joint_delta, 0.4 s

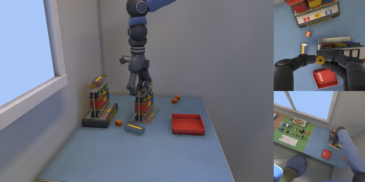R joints 100 59 -124 91 -65 5 -133, 748 -553 992, 0 0 -100, -27 -96 0, 13, tips 0 -19 158, 15 16 159, -15 16 159. Torso joints 893. Base. Camera 562 317 1322, 20 -92 -34, -98 -21 -1

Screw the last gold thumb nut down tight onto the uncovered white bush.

R465512558495473484936487t500519489i500485493m500483492 B500500500
